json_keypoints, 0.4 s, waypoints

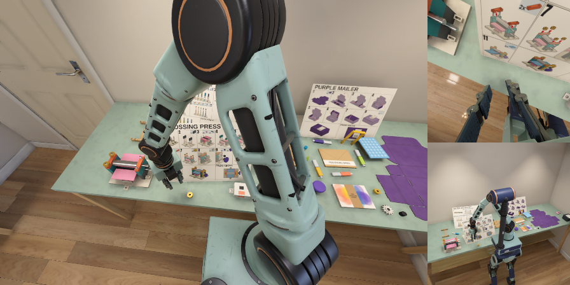R 244 334 120, 0 0 -100, 64 -77 0, 34. Base. Head 6 53. Camera -7 142 756, 60 6 -80, 11 -99 0
{"arm": {"points": [243.2, 333.7, 239.8, 226.4, 354.9, 119.8, 261.2, 313.1, 119.8]}, "base": [0.0, 0.0, 0.000], "head": [0.106, 0.926]}

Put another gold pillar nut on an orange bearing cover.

{"arm": {"points": [243.4, 334.5, 239.5, 226.5, 355.6, 119.4, 261.3, 313.7, 119.5]}, "base": [-13.9, -44.8, 0.002]}
